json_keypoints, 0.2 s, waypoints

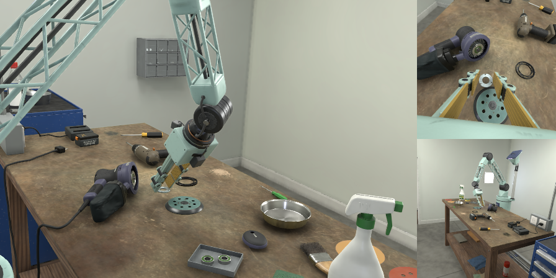R 648 335 66, -8 61 -79, 99 14 0, 43. Base. Camera 36 -756 579, 56 78 -28, 82 -57 5
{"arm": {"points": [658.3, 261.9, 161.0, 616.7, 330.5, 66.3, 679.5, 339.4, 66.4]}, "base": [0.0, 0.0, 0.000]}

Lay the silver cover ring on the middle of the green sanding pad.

{"arm": {"points": [671.3, 232.2, 161.5, 644.1, 306.6, 66.9, 701.9, 305.3, 67.0]}}
